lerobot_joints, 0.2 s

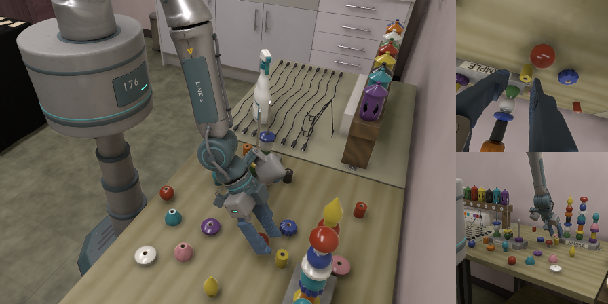R joints 20 74 89 -34 -20 17, 690 -184 76, 57 0 -82, 1 100 1, 42. Torso joints 412. Base. Camera 829 -688 731, -36 69 -62, 89 46 0
{"j1.pos": 19.6, "j2.pos": 74.3, "j3.pos": 89.2, "j4.pos": -33.8, "j5.pos": -20.2, "j6.pos": 16.6, "grip.pos": 47, "t1.pos": 411.8, "forward.pos": 0.0, "left.pos": 0.0, "turn_left.pos": 0.0}

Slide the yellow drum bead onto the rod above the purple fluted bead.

{"j1.pos": 19.2, "j2.pos": 76.9, "j3.pos": 85.6, "j4.pos": -34.6, "j5.pos": -19.3, "j6.pos": 17.9, "grip.pos": 47, "t1.pos": 411.8, "forward.pos": 0.0, "left.pos": 0.1, "turn_left.pos": 0.0}
